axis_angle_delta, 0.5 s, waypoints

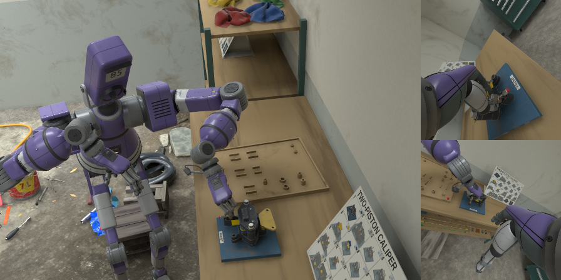R 481 -54 1089, 0 1 -100, 67 74 0, 96, tips 15 -12 123, 21 106 124, 4 106 125, -13 107 122. L 573 265 911, 14 37 -92, -96 27 -4, 11, tips 16 -28 124, 16 -65 125, 7 -44 69, -10 -40 61. Base. Camera 1690 -211 2014, -78 30 -55, 40 91 -7

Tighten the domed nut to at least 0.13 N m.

right position: 0.0 0.0 0.0; rotation: 0.98 -0.18 0.01 0.1
left position: 0.1 -0.1 0.1; rotation: 0.02 -0.01 1.00 37.4; gripper: 1.2; thumb: -0.1 0.1 0.0; index: 0.0 -0.1 0.0; middle: -0.1 0.1 0.5; ring: 0.0 0.0 0.5
base: 0.0 0.0 0.0
